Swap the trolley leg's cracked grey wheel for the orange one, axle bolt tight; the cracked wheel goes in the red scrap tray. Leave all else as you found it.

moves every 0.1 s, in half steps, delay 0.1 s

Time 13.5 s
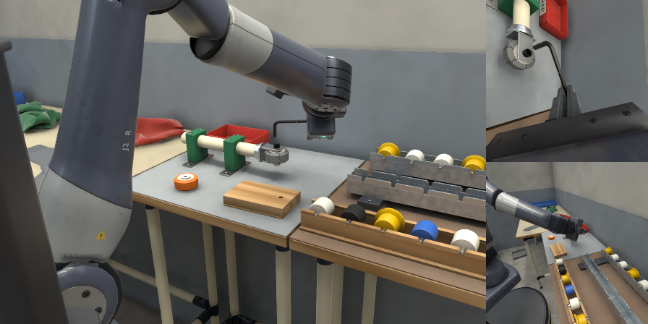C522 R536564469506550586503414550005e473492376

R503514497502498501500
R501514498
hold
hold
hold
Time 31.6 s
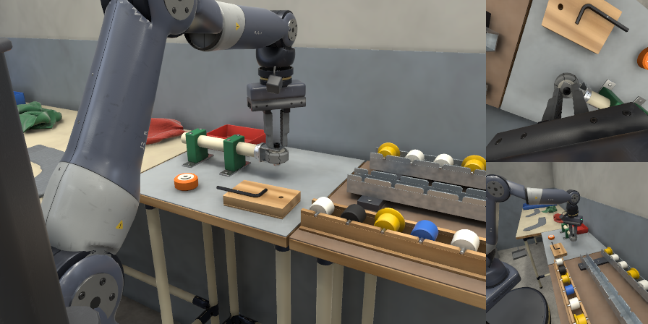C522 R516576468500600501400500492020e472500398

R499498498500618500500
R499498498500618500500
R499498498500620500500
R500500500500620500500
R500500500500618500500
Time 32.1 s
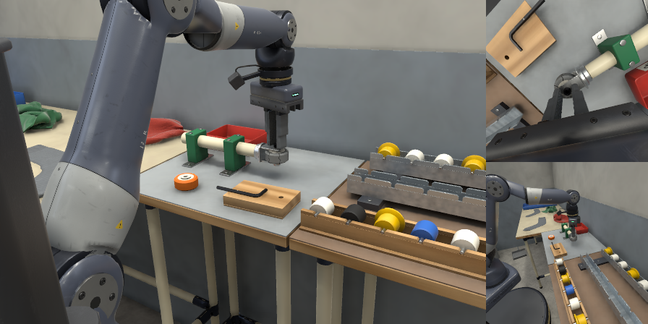C522 R516576468500600501448499585020e471500398

R499498498500620500500
R499498498500618500500
R499498498500618500500
R500500500500618500500
R500500500502618499500
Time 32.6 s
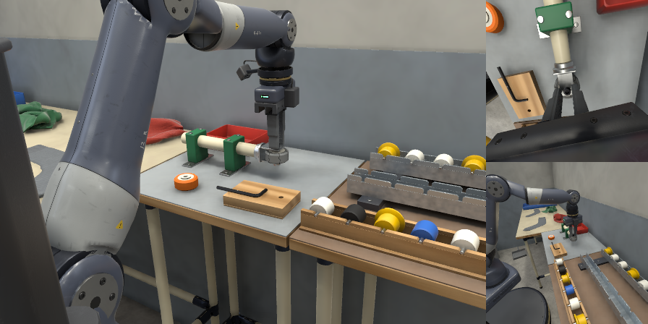C522 R516576468500600500553500585020e471500398

R499500498500618500500
R499498498500620500500
R500498500500616500500
R499498498500598500500
R499500498500578500480
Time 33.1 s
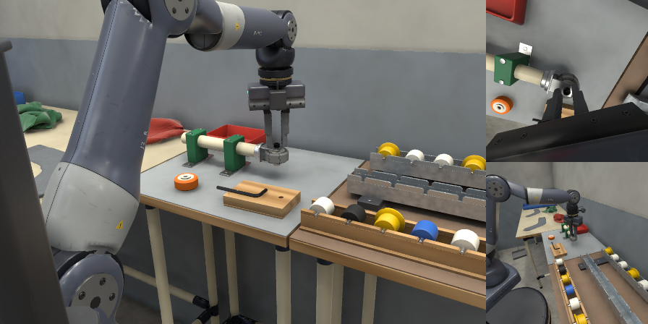C522 R516576468500600500599500486020e472500398

R499500498500544500500
hold
R500498500
R500498500499494498500
R500498500499470498500
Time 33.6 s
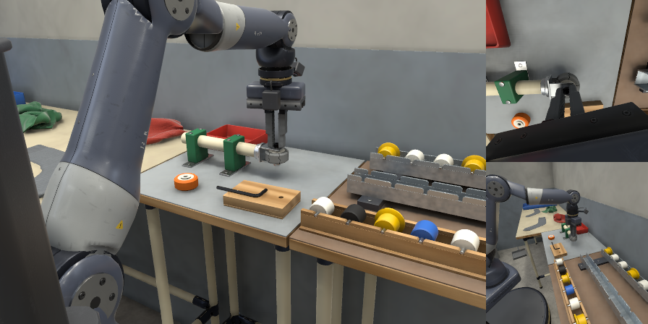C522 R516576468500600500595500468012e472500398

R500498500500440500500
R500498500500412500500
R500498500502392499500
R500498500502384501500
R500498500501382502500
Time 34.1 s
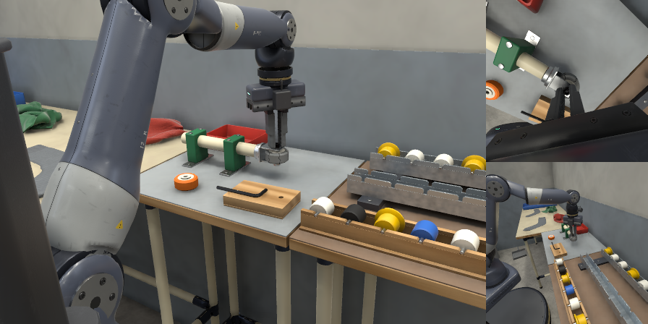C522 R516576468500600501588499548012e471500398

R500498500500382500500
R499498498500382500500
R498498499500382500500
R498498499500380500500
R498498499500382500500
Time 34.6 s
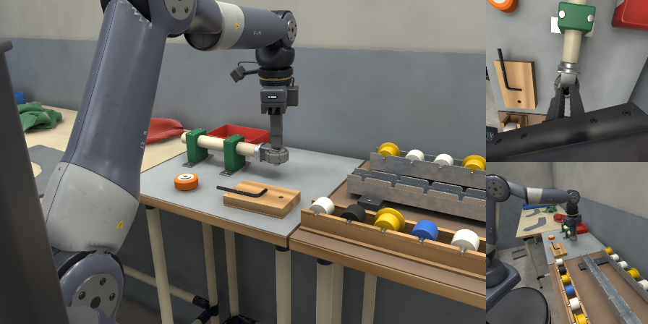C522 R516576468500600501508499600012e471500398

R498498499501380502500
R498498499501382502500
R499498498500382500500
R499498498500380500500
R499498498500380500500
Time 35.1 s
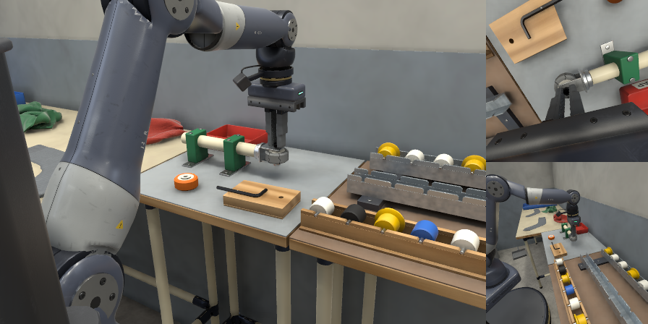C522 R516576468500600501409499542012e472500398

R499498498500380500500
R499498498500380500500
R499498498500382500500
R499498498500382500500
R499498498500382500500
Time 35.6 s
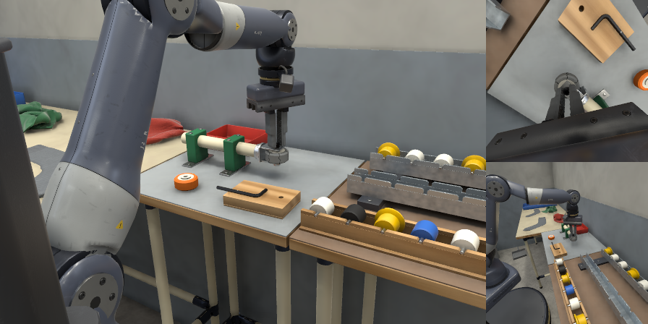C522 R516576468500600500415500447012e472500398

R499498498500380500500
R499498498500380500500
R499498498500382500500
R499498498500382500500
R499498498500384500500
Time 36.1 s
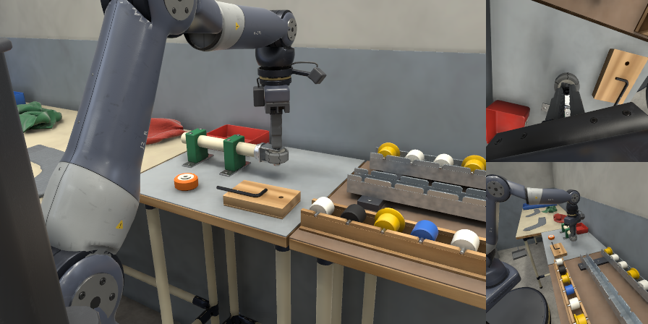C522 R516576468500600500520500402012e471500398

R499498498500398500500
R499498498500422500500
R499498498500456500500
hold
hold
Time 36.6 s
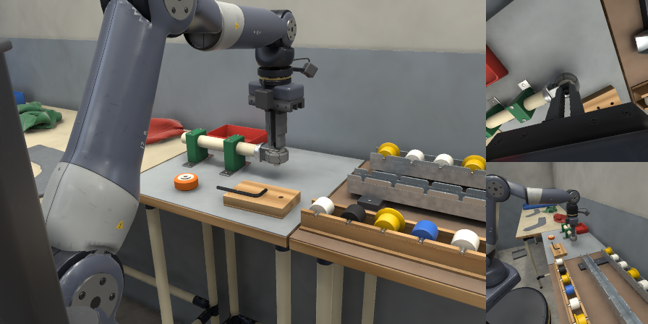C522 R516576468500600500571500430012e471500398

hold
R500498500500500500510
R500498500500500500508
hold
R499500498
R499500498500516500500
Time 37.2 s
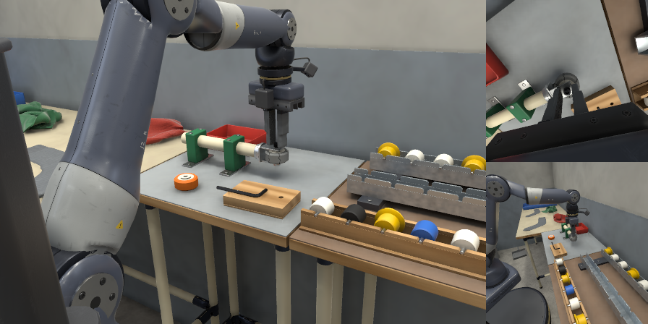C522 R516576468500600500571500429020e471500398

R499498498500544500500
R499498498500574500500
R499498498500600500500
R499500498500614500500
R500500500500618500500
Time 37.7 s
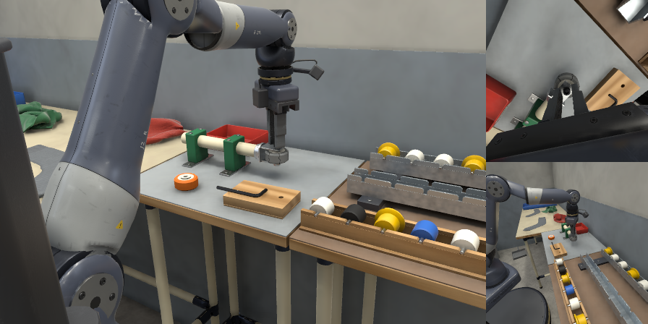C522 R516576468500600500527500404020e472500398

R500500500500618500500
R499498498500620500500
R498498499500618500500
R498498501500620500500
R500500500500620500500
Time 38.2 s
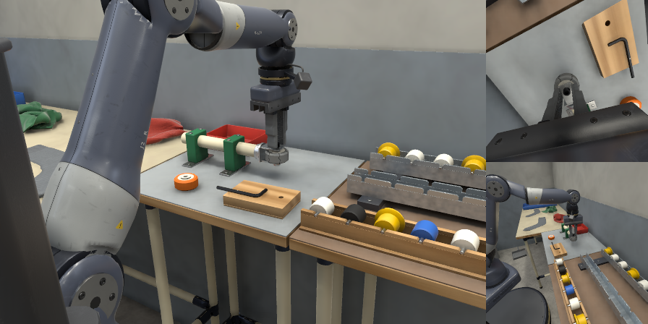C522 R516576468500600501427500432020e472500398

R499500498500618500500
R499498498500618500500
R499498498500618500500
R500498500500620500500
R500498500500618500500
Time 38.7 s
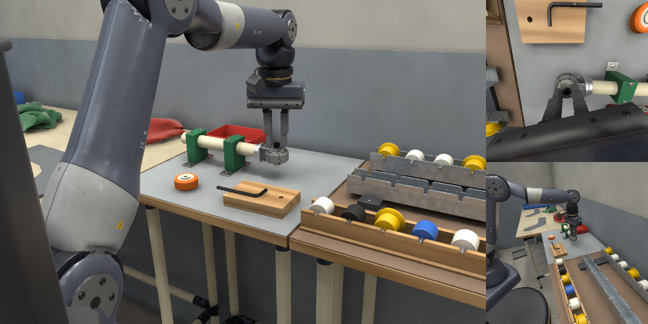C522 R516576468500600501411499545020e471500398

R499498498500620500500
R499500498500618500500
R499500498500618500500
R500500500500618500500
R500498500500620500500
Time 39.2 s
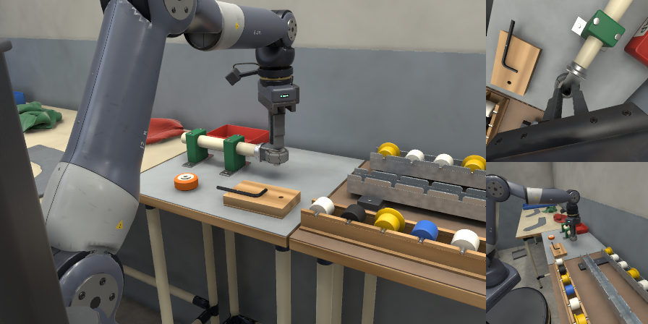C522 R516576468500600501489499599020e471500398

R499498498500618500500
R499498498500618500500
R499498498500618500500
R499500498500620500500
R499500498499620498500
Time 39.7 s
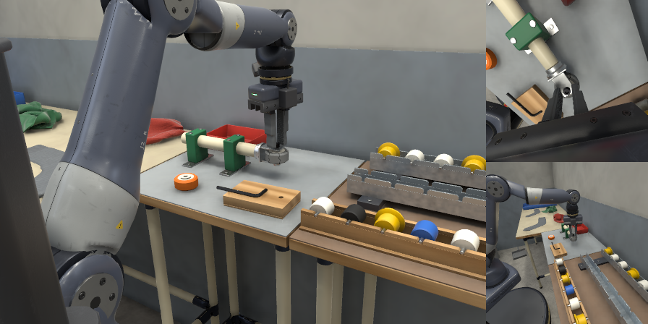C522 R516576468500600501590500544020e472500398

R500498500499608498500
R500498500500588500500
R499500498500560500480
R499500498500528500500
hold
